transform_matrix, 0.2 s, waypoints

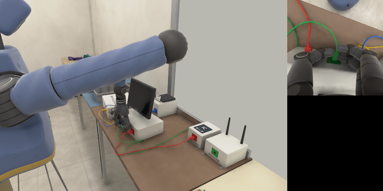R 566 0 39, 3 3 -100, -17 98 2, 5, tips 0 -13 158, 15 13 159, -15 16 160. Base. Camera 159 -929 658, 48 80 -37, 86 -52 0
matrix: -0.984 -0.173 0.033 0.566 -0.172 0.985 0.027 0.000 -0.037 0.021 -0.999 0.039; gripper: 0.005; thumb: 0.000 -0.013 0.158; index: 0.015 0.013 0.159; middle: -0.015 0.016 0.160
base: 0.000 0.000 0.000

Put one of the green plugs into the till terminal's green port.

matrix: -0.985 -0.170 0.031 0.564 -0.169 0.985 0.023 0.000 -0.034 0.018 -0.999 0.040; gripper: 0.000; thumb: 0.000 0.002 0.147; index: 0.015 0.001 0.152; middle: -0.015 0.000 0.151
